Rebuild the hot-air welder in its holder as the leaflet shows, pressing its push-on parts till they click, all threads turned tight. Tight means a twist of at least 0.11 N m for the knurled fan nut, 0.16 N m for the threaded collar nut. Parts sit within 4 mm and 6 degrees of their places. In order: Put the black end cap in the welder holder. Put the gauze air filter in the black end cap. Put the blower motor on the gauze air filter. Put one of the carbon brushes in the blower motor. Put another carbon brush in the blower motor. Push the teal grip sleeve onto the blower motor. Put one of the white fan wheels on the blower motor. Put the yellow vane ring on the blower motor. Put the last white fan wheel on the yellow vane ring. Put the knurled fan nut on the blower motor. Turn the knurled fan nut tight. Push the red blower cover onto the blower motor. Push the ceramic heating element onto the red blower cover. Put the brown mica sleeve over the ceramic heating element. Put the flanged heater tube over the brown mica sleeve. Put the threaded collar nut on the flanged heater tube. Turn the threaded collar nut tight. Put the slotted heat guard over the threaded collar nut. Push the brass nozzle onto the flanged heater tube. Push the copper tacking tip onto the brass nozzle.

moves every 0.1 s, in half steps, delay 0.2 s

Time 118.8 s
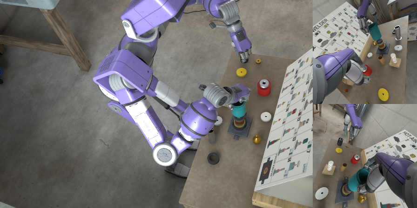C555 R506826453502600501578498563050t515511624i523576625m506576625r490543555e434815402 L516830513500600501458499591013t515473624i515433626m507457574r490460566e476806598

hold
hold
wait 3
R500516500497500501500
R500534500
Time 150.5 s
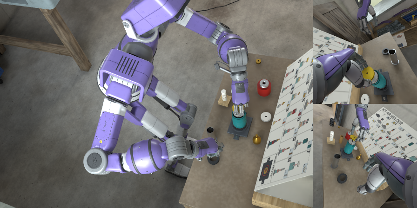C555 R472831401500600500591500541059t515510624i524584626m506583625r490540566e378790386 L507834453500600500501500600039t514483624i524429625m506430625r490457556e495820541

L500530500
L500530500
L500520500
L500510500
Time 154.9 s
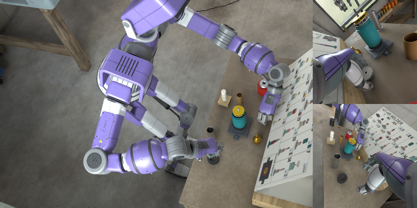C555 R472831401500600500591500541059t515510624i524584626m506583625r490540566e378790386 L535872460502600498551501586052t515492625i524424626m506427626r490460566e500814532

Lt500495500i500506500m500506500
Lt500494500i500507500m500506500
Lt500494500i500507500m500506500
Lt500494500i500507500m500506500
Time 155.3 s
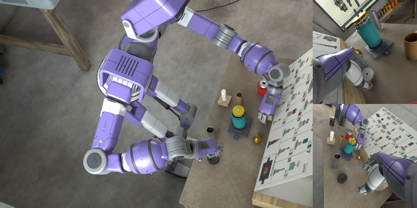C555 R472831401500600500591500541059t515510624i524584626m506583625r490540566e378790385 L535872460501600497551502586042t515489625i524431626m506434626r490460566e500814532

Lt500498499i499507499m500501499
Lt500498500i499508499
Lt500495500i499504499m500503499
Lt501490500i499505499m500506499r500500499
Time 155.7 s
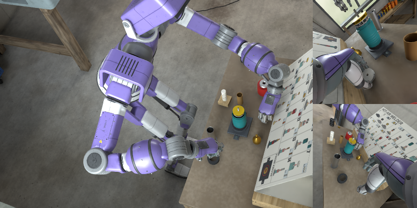C555 R472831401500600500591500541059t515510624i524584626m506583625r490540566e378790385 L535872460501600497551502586038t515489624i524436626m506436626r490460566e500814532

Lt501485499i499506498m500507498r500500497
Lt501484498i499507498m500507497
Lr500500497
Lr500500497
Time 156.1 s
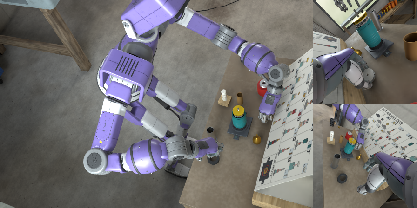C555 R472831401500600500591500541059t515510624i524584626m506583625r490540566e378790386 L535872460501600497551502586036t515488625i524437626m506438626r490460564e500814532

hold
Lr500500497
hold
L499504502r500499497
L499502502
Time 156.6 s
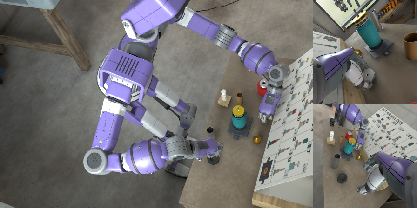C555 R472831401500600500591500541059t515510624i524584626m506583625r490540566e378790386 L535872460501600497551502586035t515488624i524437626m506438625r490460559e500814532

hold
L499500502r500499498
L499496502
L500482500
L501464498500498500500r500499499
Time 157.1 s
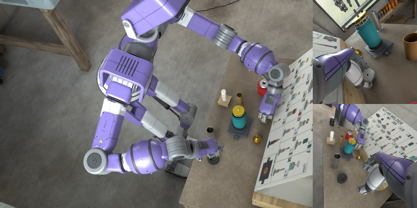C555 R472831401500600500591500541059t515510624i524584626m506583625r490540566e378790385 L535872460501600497551502586035t515488624i524437626m506438625r490458557e500814532

L498440499500496500500
L494420498500494500500
L489402495500492500500
L481394493499490502500
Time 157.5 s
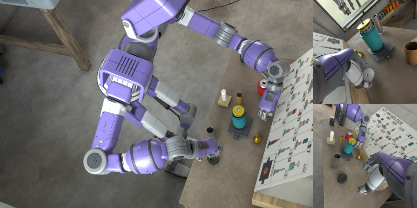C555 R472831401500600500591500541059t515510624i524584626m506583625r490540566e378790386 L535862460501600497549502587035t515488624i524437626m506438625r490457555e502813536

L464396489499490502500
L446404484500490500500
L430426479502490501500
L421448475501490503500
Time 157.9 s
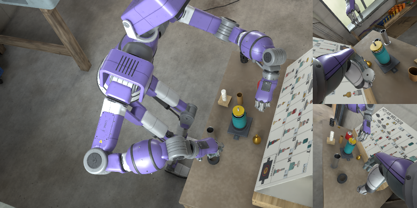C555 R472831401500600500591500541059t515510624i524584626m506583625r490540566e378790386 L528840458502600497543502590035t515488624i524437626m506438625r490457555e504810540

L421464475499492502500
L433474478499494502500
L451482483
L469488489
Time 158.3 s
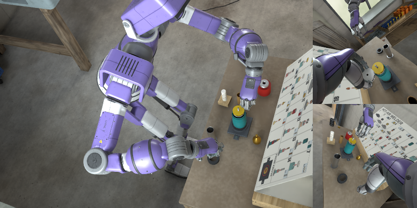C555 R472831401500600500591500541059t515510624i524584626m506583625r490540566e378790385 L512829453502600497537502593035t515488624i524437626m506438625r490457555e502812538

L482494495
L492498497
hold
L500500500
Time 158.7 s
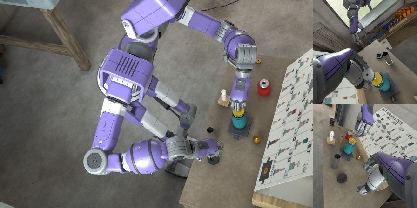C555 R472831401500600500591500541059t515510624i524584626m506583625r490540566e378790385 L506827451501600497536502593035t515488624i524437626m506438625r490457555e501813537

hold
L500500500500498500500
hold
hold
hold
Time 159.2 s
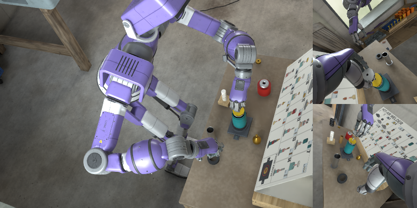C555 R472831401500600500591500541059t515510624i524584626m506583625r490540566e378790385 L506827451501600497535502594035t515488624i524437626m506438625r490457555e501813537

L499514502
L497528501501500498500
L497530501
L500524500
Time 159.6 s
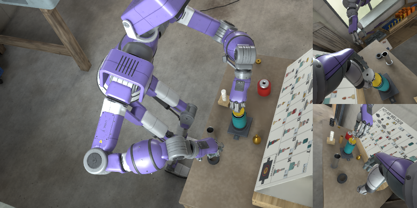C555 R472831401500600500591500541059t515510624i524584626m506583625r490540566e378790385 L506830451502600497535502594035t515488624i524437626m506438625r490457555e500814538

L500518500
L500514500
L500508500
hold
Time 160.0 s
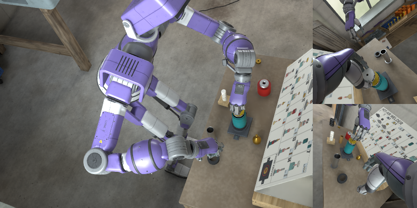C555 R472831401500600500591500541059t515510624i524584626m506583625r490540566e378790386 L506834451502600498535502594035t515488624i524437626m506438625r490457555e499816538

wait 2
L500510500
L500520500
L500522500
L500516500
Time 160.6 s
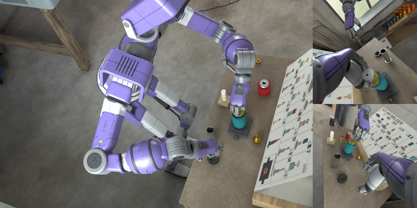C555 R472831401500600500591500541059t515510624i524584626m506583625r490540566e378790386 L506836451502600498535501594035t515488624i524437626m506438625r490457555e498817539

hold
hold
hold
Lt501493499i500503499m500504498
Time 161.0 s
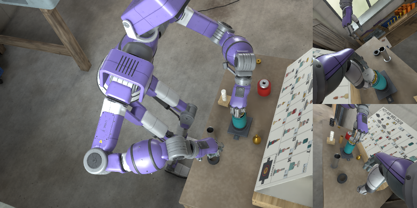C555 R472831401500600500591500541059t515510624i524584626m506583625r490540566e378790385 L506838451502600498535502594035t515488624i524437626m506438625r490457555e498817539

Lt499500500i500501500m500501500
Lt500501500i500499500m500499500
Lt500501500i500498500m500498500
Lt500501500i500497500m500497500
L500498500t500502500i500497500m500497500
L499482502t500506500i499488500m500488500r500501504
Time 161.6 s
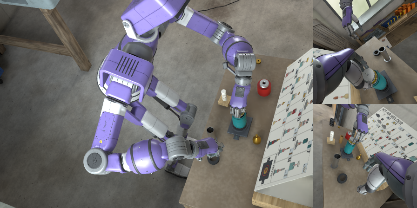C555 R472831401500600500591500541059t515510624i524584626m506583625r490540566e378790385 L506838451502600498535502594039t515490624i524435626m506436626r490457555e498817539

L501462506500498500500t500508500i499483500m500482500r500501505
L508452522500496500500t500505500i500486499r500501505
L515452543500494500500t501500500r500501506
L526476574501490503500t501496500r500501505
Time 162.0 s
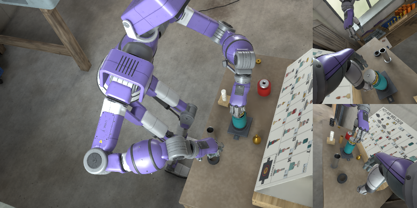C555 R472831401500600500591500541059t515510624i524584626m506583625r490540566e378790385 L506833452502600498534502594060t514496624i524421626m506422626r490458559e500815540

L535502596501486503500t500495500r500501504
L540526611501484503500t500495500
L540540611500482500500r500500501
L539550606500480500500r500500501
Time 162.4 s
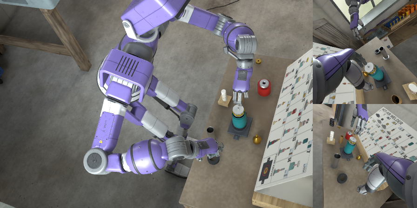C555 R472831401500600500591500541059t515510624i524584626m506583625r490540566e378790386 L512829469502600497526502597061t515493624i524417625m506417626r490460565e498815558

L540556609501478503500
L539558606501478503500t500499500
L537560605502478501500
L538562603500480500500
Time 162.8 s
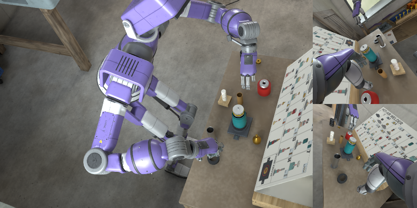C555 R472831401500600500591500541059t515510624i524584626m506583625r490540566e378790386 L521840493501600497511503599059t515490624i524417625m506417626r490460566e488814580

L537560602500480500500
L537562605500480500500
L538562603502482501500
L534554591502486501500
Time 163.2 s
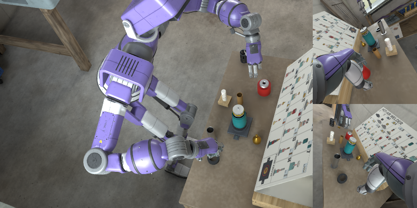C555 R472831401500600500591500541059t515510624i524584626m506583625r490540566e378790386 L529854515501600497495503600058t515490624i524417625m506417626r490460566e477810594

L527544577500490500500
L519532555500494500500
L512520536500496500500
L508512522
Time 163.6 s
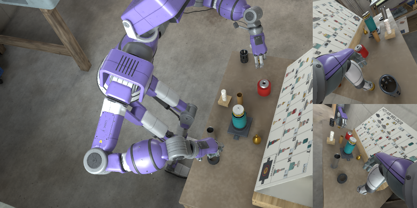C555 R472831401500600500591500541059t515510624i524584626m506583625r490540566e378790386 L535865534500600496486503599058t515490624i524417625m506417626r490460566e473808598

L505506510
hold
L500502500
hold
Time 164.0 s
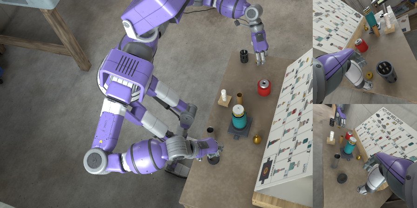C555 R472831401500600500591500541059t515510624i524584626m506583625r490540566e378790386 L537867538500600496484504599058t515490624i524417625m506417626r490460566e473808598

hold
hold
L501514498t500495500i500505500m500505499
L499528497503498499500
